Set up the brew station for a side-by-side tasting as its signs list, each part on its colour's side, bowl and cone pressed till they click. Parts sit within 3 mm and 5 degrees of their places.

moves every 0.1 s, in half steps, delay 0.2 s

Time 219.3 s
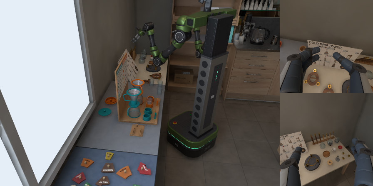C531 R600666881417534545548500588126t500425646i512574647m488574647e668715820 L480666792429571504505500600034t500526645i512475646m488475647e545705750

hold
hold
hold
hold
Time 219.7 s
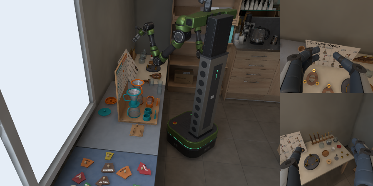C531 R602666881418534546549500587126t500425646i512574647m488574647e669715819 L480666793429571505507500600034t500526645i512475646m488475647e545705750

L487508472500494498500
L474518449497488497500
L459530421497480495500
L451536405496474493500
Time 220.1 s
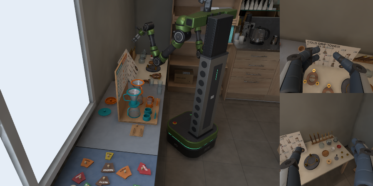C531 R602666881418534546549500587126t500425646i512574647m488574647e669715819 L480666792430571504506500600034t500526646i512475646m488475647e544705750

L447540393496472493500
L444544392494472491500
L447544393494472491500
L447546393496470493500
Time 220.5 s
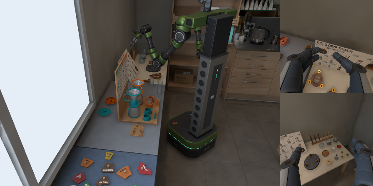C531 R602666881418534546549500587126t500425646i512574647m488574647e669715819 L472673776433574493492502600034t500526645i512475646m488475647e543708742

L449550395496470493500
L449550395497470495500
L451554396495470495500
L453556396495468497500
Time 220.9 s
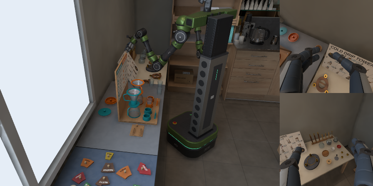C531 R602666881418534546549500587126t500425646i512574647m488574647e669715819 L463680759439577481476506597034t500526645i512475646m488475647e542710733

L456560397495468497500
L458564399493470497500
L460566398492470500500
L463568400490470502500
